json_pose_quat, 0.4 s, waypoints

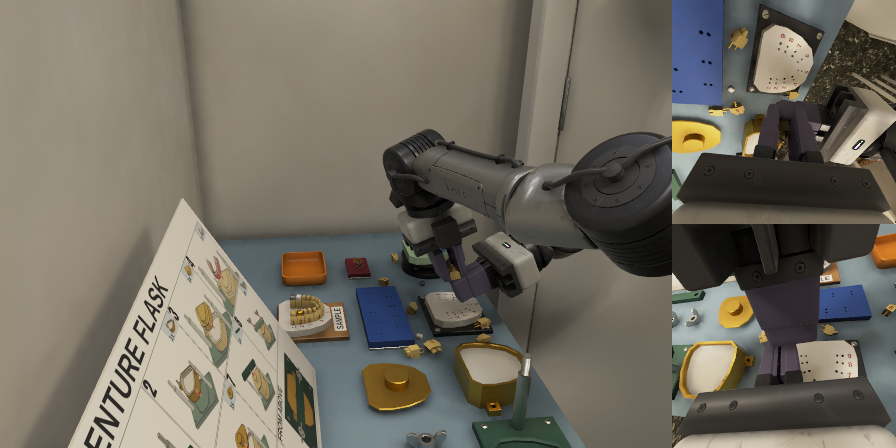R 464 -21 77, 82 41 -40, 43 -90 -4, 1. L 484 -26 106, -31 -10 -95, -85 -42 32, 15. Base. Camera 474 751 501, 21 -90 -39, -97 -22 -1
{"right": {"position": [0.464, -0.021, 0.077], "rotation": [0.139, -0.819, -0.175, -0.528], "gripper": 0.001}, "left": {"position": [0.484, -0.026, 0.106], "rotation": [0.127, 0.836, -0.523, -0.104], "gripper": 0.015}, "base": [0.000, 0.000, 0.000]}

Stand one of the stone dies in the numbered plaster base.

{"right": {"position": [0.465, -0.022, 0.077], "gripper": 0.010}, "left": {"gripper": 0.008}}
